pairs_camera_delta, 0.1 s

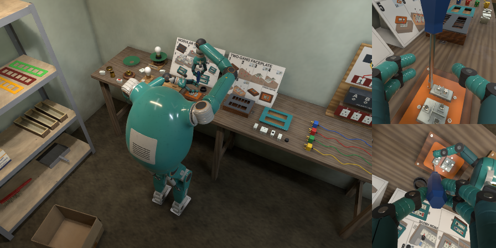R 91 -356 1872, -3 68 74, -100 4 -7, 14, tips 0 -15 145, 12 17 146, -12 15 146. L 81 -267 1963, 94 31 17, -12 73 -67, 50, tips 0 34 145, 12 -33 147, -12 -33 147. Base. Camera 2171, 0 -68 -73

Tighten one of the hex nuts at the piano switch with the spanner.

R: position x=+1 y=-1 z=+1 rotation rx=+0.3 ry=-18.8 rz=-20.8 grip=-13 thumb thumb_x=+0 thumb_y=+11 thumb_z=-4 index index_x=+0 index_y=-14 index_z=-6 middle middle_x=+0 middle_y=-4 middle_z=-1 | L: position x=+0 y=+0 z=+0 grip=+1 thumb thumb_x=+0 thumb_y=+0 thumb_z=+0 index index_x=+0 index_y=+0 index_z=-1 middle middle_x=+0 middle_y=+0 middle_z=+0 | base forward=+0 left=+0 turn_left=+0.0
